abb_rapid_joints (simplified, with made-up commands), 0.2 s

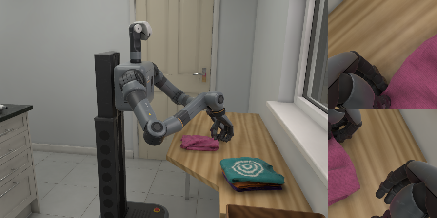R joints 27 43 -31 119 47 -89 19, 517 -142 98, -21 -14 -97, 81 53 -25, 30, tips 17 23 123, 26 70 125, 6 71 125, -15 70 121. L joints 35 36 -54 110 35 -89 62, 502 55 19, -35 1 -94, -94 6 35, 2, tips 18 -41 121, 25 -60 124, 6 -60 125, -13 -53 121. Torso joints 639. Base. Camera 420 -1523 614, -13 96 -26, 99 14 0
T_ROB_R: MoveAbsJ [27.3,42.9,-31.4,119.3,47.3,-89.5,19.4], v10, fine, tool0;
T_ROB_R: g_MoveTo 30.1;
T_ROB_R: Set_thumb [16.7,23.5,123.4];
T_ROB_R: Set_index [25.6,69.6,124.7];
T_ROB_R: Set_middle [5.6,70.6,124.7];
T_ROB_R: Set_ring [-14.6,70.0,120.8];
T_ROB_L: MoveAbsJ [35.3,35.7,-53.6,110.2,35.4,-89.1,62.0], v10, fine, tool0;
T_ROB_L: g_MoveTo 2.2;
T_ROB_L: Set_thumb [18.0,-41.4,120.8];
T_ROB_L: Set_index [24.7,-59.8,124.3];
T_ROB_L: Set_middle [5.6,-60.3,124.5];
T_ROB_L: Set_ring [-13.1,-53.2,121.3];
Set_torso [639.0];
Set_base [0.0,0.0,0.0];

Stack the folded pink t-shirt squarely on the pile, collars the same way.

T_ROB_R: MoveAbsJ [27.3,42.8,-31.6,119.4,47.0,-89.6,20.0], v10, fine, tool0;
T_ROB_R: g_MoveTo 30.3;
T_ROB_R: Set_thumb [16.6,23.6,123.4];
T_ROB_R: Set_index [25.7,69.9,124.7];
T_ROB_R: Set_middle [5.6,70.1,124.7];
T_ROB_R: Set_ring [-14.7,70.0,120.8];
T_ROB_L: MoveAbsJ [34.9,36.5,-54.0,111.5,34.3,-87.8,60.7], v30, fine, tool0;
T_ROB_L: g_MoveTo 0.4;
T_ROB_L: Set_thumb [22.0,-70.4,104.2];
T_ROB_L: Set_index [22.7,-37.0,114.1];
T_ROB_L: Set_middle [5.6,-47.4,118.6];
T_ROB_L: Set_ring [-13.2,-53.0,121.3];
Set_base [-0.2,0.0,0.0];
